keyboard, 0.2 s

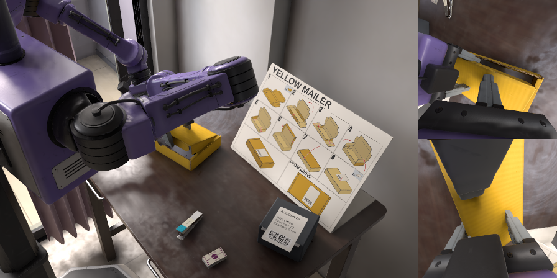R -95 888 1010, 14 98 17, 62 -22 76, 73. L -162 856 1047, 33 84 -43, -70 53 48, 0. Base. Camera 957, 0 67 74, 100 0 0

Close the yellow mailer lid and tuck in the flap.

R> x3 L> a1 f4 s1
